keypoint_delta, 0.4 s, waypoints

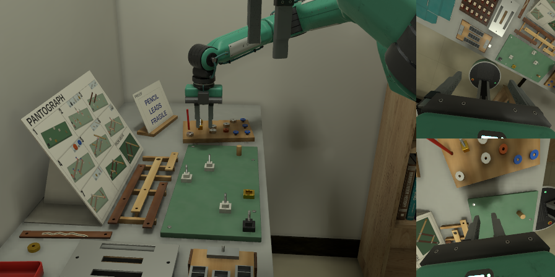R -15 478 1217, 0 100 0, 100 0 -3, 27. L 90 124 660, 0 100 0, -21 0 98, 110. Base. Camera 1361, 0 40 92, 100 0 0

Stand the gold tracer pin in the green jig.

R483516661501499500501499506 L500500500 B500500500
